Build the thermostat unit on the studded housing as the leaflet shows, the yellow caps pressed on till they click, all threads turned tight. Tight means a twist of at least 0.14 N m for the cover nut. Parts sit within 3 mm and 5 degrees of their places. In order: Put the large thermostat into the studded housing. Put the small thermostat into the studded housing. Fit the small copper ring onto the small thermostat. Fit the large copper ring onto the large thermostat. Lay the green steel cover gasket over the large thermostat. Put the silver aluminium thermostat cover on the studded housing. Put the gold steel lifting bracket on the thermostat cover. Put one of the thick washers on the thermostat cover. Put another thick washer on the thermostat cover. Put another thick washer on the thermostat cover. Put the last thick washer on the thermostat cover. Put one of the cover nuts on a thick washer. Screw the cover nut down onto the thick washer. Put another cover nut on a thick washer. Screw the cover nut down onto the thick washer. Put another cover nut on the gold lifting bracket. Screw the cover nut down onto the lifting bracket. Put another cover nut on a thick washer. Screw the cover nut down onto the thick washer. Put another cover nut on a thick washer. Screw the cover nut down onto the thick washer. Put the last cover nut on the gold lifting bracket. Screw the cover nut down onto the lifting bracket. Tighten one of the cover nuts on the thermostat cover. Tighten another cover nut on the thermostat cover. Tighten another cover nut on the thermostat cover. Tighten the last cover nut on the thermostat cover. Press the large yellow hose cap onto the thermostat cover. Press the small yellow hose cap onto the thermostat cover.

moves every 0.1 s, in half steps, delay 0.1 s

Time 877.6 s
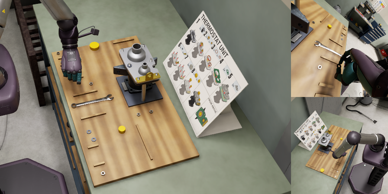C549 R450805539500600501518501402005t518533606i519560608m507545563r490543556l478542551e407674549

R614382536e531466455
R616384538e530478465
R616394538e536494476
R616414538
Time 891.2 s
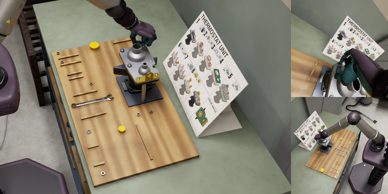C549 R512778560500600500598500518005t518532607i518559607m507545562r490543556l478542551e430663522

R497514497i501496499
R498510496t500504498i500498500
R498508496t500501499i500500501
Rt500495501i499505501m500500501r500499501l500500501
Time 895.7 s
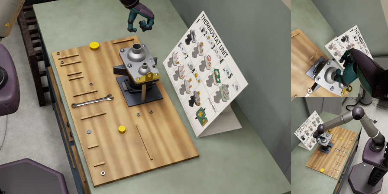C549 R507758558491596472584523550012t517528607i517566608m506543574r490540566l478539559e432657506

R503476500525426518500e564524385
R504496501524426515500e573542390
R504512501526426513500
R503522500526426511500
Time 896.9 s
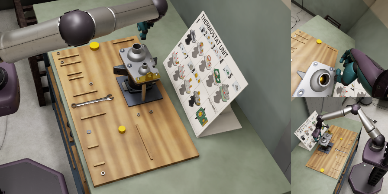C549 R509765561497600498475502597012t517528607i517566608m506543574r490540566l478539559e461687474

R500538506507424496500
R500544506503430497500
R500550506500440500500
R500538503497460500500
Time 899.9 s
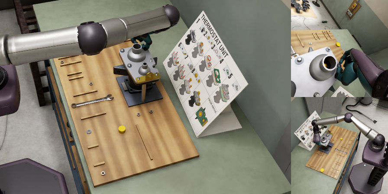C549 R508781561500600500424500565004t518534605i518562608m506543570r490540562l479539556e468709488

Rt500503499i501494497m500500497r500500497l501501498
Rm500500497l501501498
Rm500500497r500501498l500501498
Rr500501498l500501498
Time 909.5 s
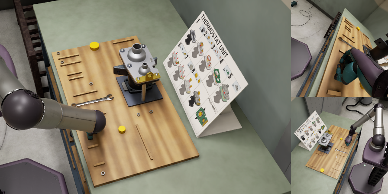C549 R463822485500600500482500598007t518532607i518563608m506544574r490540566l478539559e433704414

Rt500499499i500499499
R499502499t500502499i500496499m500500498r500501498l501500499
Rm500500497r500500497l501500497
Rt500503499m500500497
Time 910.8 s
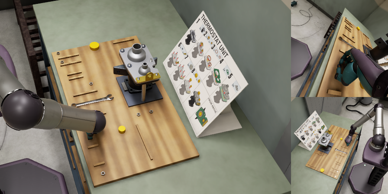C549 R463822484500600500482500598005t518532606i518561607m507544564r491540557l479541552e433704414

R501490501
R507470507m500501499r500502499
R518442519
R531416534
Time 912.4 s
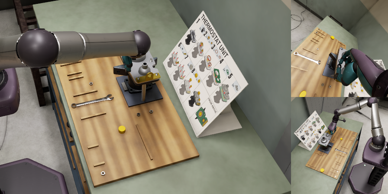C549 R501763522500600500482500598006t517532607i518560608m507545562r490542556l479542551e445678445

R607504611
R595534598500500497500
R570562571
R539580540
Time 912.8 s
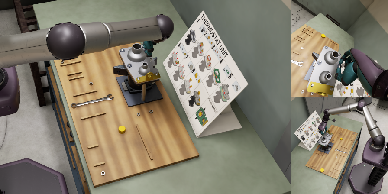C549 R517766539499600500482500598006t517532607i518560608m507545562r490542556l479542551e459688461

R515574514
R501548501
R499520499
hold
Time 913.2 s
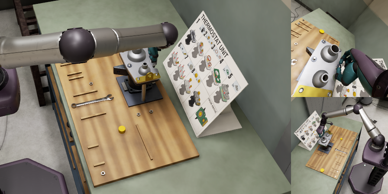C549 R519776541500600500482500598006t517532607i518560608m507545562r490542556l479542551e462694463

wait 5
R497498497
hold
hold
hold
R500502500
R500504500500502500500
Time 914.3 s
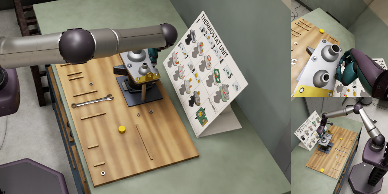C549 R519776540500600500482500598006t517532607i518560608m507545562r490542556l479542551e462694463

R500508500
R500508500
R499510499
R499510499
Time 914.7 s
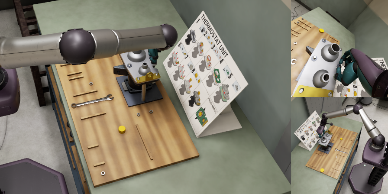C549 R520777541500600500483500599006t517532607i518560608m507545562r490542556l479542551e462695463

R499510499
R499510499
R499510499
R499508499t501504498i501496498
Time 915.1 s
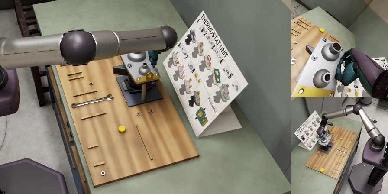C549 R520779541500600500483500599006t517532607i518560608m507545562r490542556l479542551e463696463

Rt500501499i500499499
Rt500499500i500501500
Rt500496501i500503500
Rt499495500i499504500
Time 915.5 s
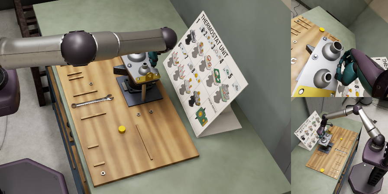C549 R520780540500600500483500599006t518532606i518561608m507545562r490542556l479542551e463696463

Rt499497500i499504500m500499504r500500503l500499501
Rt500499499m500498507r500499504l500498505
Rm500499508r500497505
Rm500500507r500499505l500499503
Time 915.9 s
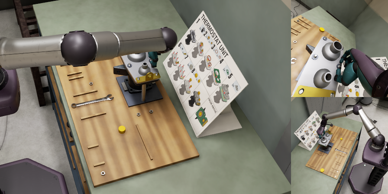C549 R520780540500600500483500599012t517528607i517565608m507544566r490542559l478540553e463696463

Rm500500505r500499504l500500502
Rr500501503
Rr500500502l500500502
Rm500500501r500500502
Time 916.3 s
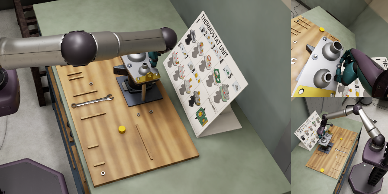C549 R520780540500600500483500599012t517528606i517565608m507543574r490540565l478539558e463696463

Rl501500502
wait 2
R497460500500502500500t500501500
R497424494500506500500e484464491
R496398469500514500500
R491404434500520500500
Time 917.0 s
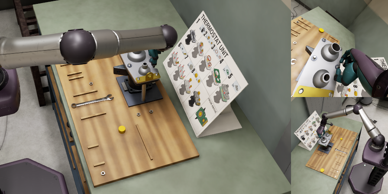C549 R520775540500600500484500599011t518528606i517565608m507543574r490540566l479539559e462694463

R487434389500528500500
R482466353500532500500
R479490329501536501500
R479502324501538501500
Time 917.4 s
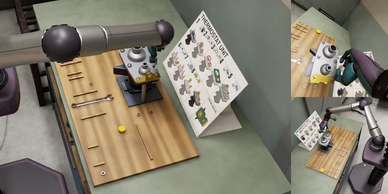C549 R518763526501600500498500600011t518529606i517565608m507543574r490540566l479539559e452683452

R481530334500540500500
R483564355500542500500
R487610397499542501500
R491646442499540501500
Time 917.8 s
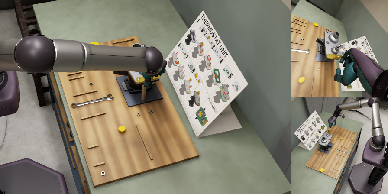C549 R515769495501600500523500597011t518529606i517565608m507543574r490540566l479539559e439680433

R494668483500538500500
R492672512500536500500
R486656544499532499500
R481636570499528499500
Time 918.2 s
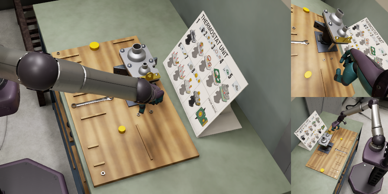C549 R514796491499600500544500590011t518529606i517565608m507543574r490540566l479539559e445692432

R480612580499520499500
R481590570500514497500
R487558546
hold
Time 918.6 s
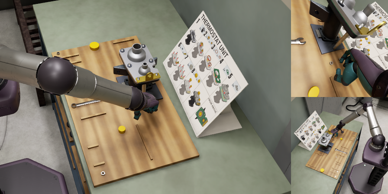C549 R512813502499600500554500584011t518529606i517565608m507543574r490540566l479539559e453698438

hold
R497500503500500500500
hold
hold
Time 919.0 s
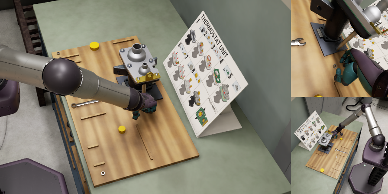C549 R511817505500600500555500584011t518529606i517565608m507543574r490540566l479539559e454700440

R493510504
R487524507
R486532509
R489530506
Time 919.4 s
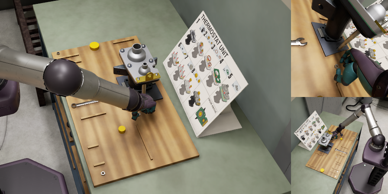C549 R510820506500600500555500584011t518529606i517565608m507543574r490540566l479539559e455702440

R494520503
hold
hold
Rt500505500i500496501
hold
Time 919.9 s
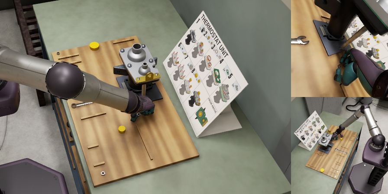C549 R509822506500600500555500584011t518529606i518565607m507543574r490540566l479539559e456704440

hold
Ri501495500
Rt500501500
Rt500501500i501495500
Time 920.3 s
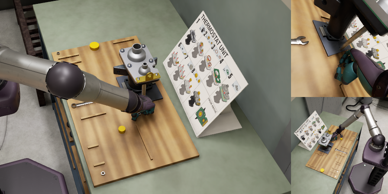C549 R510822507500600500555500584004t518534606i518561608m507543574r490540566l479539559e456704440

Rt500498500i500499500
Rt500501499i500497499m500500499r500500499l500500499
Rt501503498i501495498m500500497r500500497l500500497
Rt501505498
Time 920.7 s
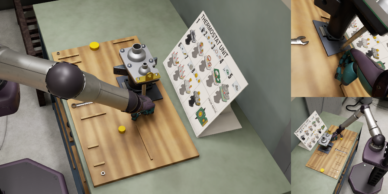C549 R510822507500600500555500584004t517533606i518560607m507543574r490540566l479539559e456704440

Ri501495498m500500497r500500497
Rt500504499m500500497r500500497l501501498
Rm500500497l501501498
Rm500500497r500500497l501501498
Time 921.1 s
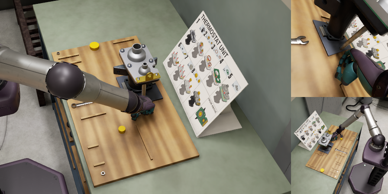C549 R510822507500600500555500584002t518535606i519559607m507543569r490540561l479540555e456704440

Rm500500497r500500497l500500498
Ri501495498m500500497l500500498
Rm500500497r500501497l500500498
hold
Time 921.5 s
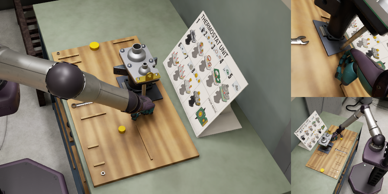C549 R510822507500600500555500584002t518535606i519559607m507543566r491540558l479540553e456704440

Rt500504498m500501498l500501499
Rr499501499
hold
R497490492
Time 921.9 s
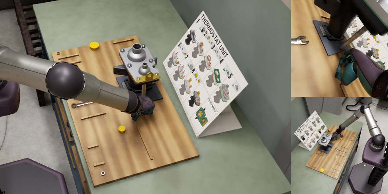C549 R510822506500600500555500584002t518535606i519559607m507544563r490541556l479541551e456704440

R498470479m500501499r500502499l500500499
R500442456
R504420432497500500500
R503396423491500497500
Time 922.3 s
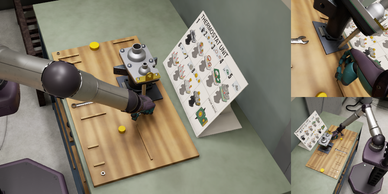C549 R510815501500600500555500584002t518535606i519559607m507545563r490543556l478541551e452699436

R504368435486500495500
R500342459480496492500
R499326483474492492500
R496324504473480494500
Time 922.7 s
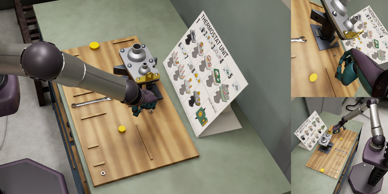C549 R511791491504599490554506584002t518535606i519559607m507545563r490543556l478541551e441677439

R496326524472464498500
R497348558477446503500
R500386602483432509500
R501432641492422517500
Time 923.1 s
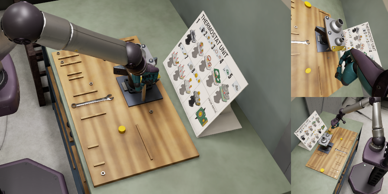C549 R511765499509597478531518593002t518535606i519559607m507545562r490543556l478541551e434663450

R502468664502418521500
R502488670509414522500
R501496671518412522500
R501498671522412521500
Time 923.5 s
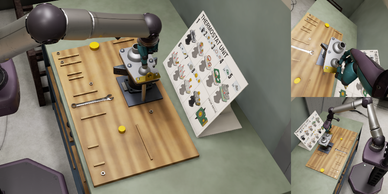C549 R512762523507598483488518598002t518535606i519559607m507545562r490543556l478541551e446671457

R499498673523414519500
R501512660519420515500
R498536639514430511500
R497562599509444505500
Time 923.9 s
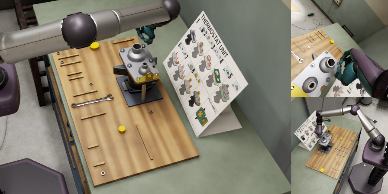C549 R512763554501600498438502578002t518535606i519559607m507545562r490543556l478541551e465695481

R497582555504460501500
R498576520503476500500
R499550501
R498522496500496500500
